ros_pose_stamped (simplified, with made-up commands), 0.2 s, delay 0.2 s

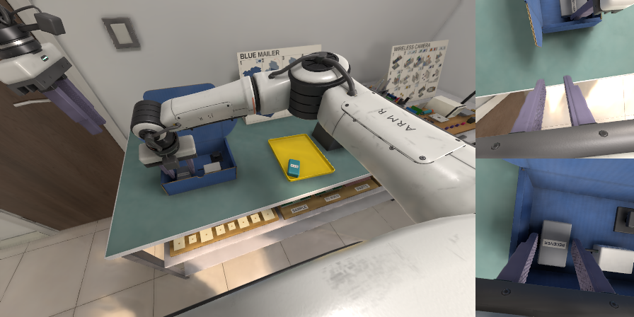R 506 60 892, 26 0 -97, -1 -100 0, 55. L 583 230 1069, -1 -14 -99, -100 0 1, 30. Base. Head -17 49. Camera 145 -23 1323, 63 -20 -75, -30 -95 0
right_pose: {position: {x: 0.5061, y: 0.0602, z: 0.8919}, orientation: {x: -0.991, y: 0.005, z: -0.132, w: 0.001}}
right_gripper: {position: 0.0550}
left_pose: {position: {x: 0.5825, y: 0.2303, z: 1.0686}, orientation: {x: 0.705, y: -0.705, z: 0.045, w: 0.054}}
left_gripper: {position: 0.0299}
base: {forward: 0.0000, left: 0.0000, turn_left: 0.000}
head: {pan: -0.302, tilt: 0.849}

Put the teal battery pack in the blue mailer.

right_pose: {position: {x: 0.5056, y: 0.0118, z: 0.9617}, orientation: {x: -0.990, y: 0.037, z: -0.138, w: -0.005}}
right_gripper: {position: 0.0600}
left_pose: {position: {x: 0.5824, y: 0.2303, z: 1.0690}, orientation: {x: 0.705, y: -0.705, z: 0.045, w: 0.054}}
base: {forward: -0.0002, left: 0.0000, turn_left: 0.000}
head: {pan: -0.300, tilt: 0.849}
